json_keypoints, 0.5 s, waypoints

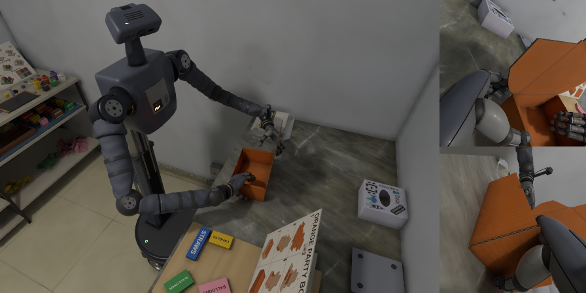R 537 -19 932, 51 42 -75, -17 90 40, 70, tips 15 4 125, 21 90 126, 4 89 126, -13 90 121, -27 92 108. L 557 215 994, -5 -97 -25, -99 2 14, 76, tips 14 -1 124, 21 -93 125, 4 -92 125, -12 -93 122, -27 -91 108. Base. Camera 794 -743 1875, -35 66 -67, 89 45 -3
{"right": {"points": [475.0, -70.0, 1021.0, 544.3, -59.6, 913.7, 528.9, 21.6, 949.3], "thumb": [15.2, 4.4, 124.5], "index": [20.9, 89.5, 125.7], "middle": [4.0, 89.3, 125.6], "ring": [-12.8, 90.1, 121.3], "little": [-27.4, 92.1, 108.2]}, "left": {"points": [563.1, 330.5, 1024.7, 509.6, 215.3, 1000.7, 604.7, 213.9, 987.6], "thumb": [14.5, -1.5, 124.3], "index": [21.0, -92.7, 125.1], "middle": [3.8, -92.3, 125.2], "ring": [-12.4, -92.7, 122.0], "little": [-27.2, -91.3, 108.4]}, "base": [0.0, 0.0, 0.000]}

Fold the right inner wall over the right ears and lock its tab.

{"right": {"points": [475.1, -71.3, 1006.0, 547.1, -60.0, 900.3, 530.3, 21.8, 937.1], "thumb": [15.3, 3.0, 124.5], "index": [20.8, 89.7, 125.7], "middle": [4.1, 89.5, 125.6], "ring": [-12.7, 90.3, 121.3], "little": [-27.3, 92.3, 108.2]}, "left": {"points": [570.2, 303.1, 1022.0, 516.3, 188.0, 997.8, 611.9, 186.5, 984.6], "thumb": [14.6, -1.6, 124.4], "index": [21.0, -93.0, 124.9], "middle": [3.9, -92.4, 125.2], "ring": [-12.4, -92.9, 122.0], "little": [-27.8, -94.2, 107.2]}, "base": [0.0, 0.0, -0.001]}
